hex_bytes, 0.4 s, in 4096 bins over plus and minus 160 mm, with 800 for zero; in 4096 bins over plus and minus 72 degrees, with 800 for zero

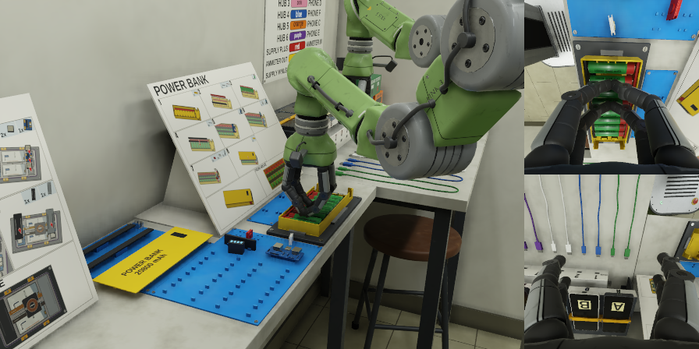R 235 275 1335, 0 100 1, -32 0 -95, 126, tips 18 -74 147, 18 74 147, -18 74 147, -18 -75 146. L 98 381 972, 2 100 8, -91 -1 41, 0, tips 19 4 145, 18 -6 145, -18 -6 146, -18 4 146. Base. Camera 420, 1 31 95, 100 -3 0

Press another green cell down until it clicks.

7E37ED8158008008000008008008008008008008008008008008008008F3819718803802800FFF8008008008008008008008008008008008008017FE7FF
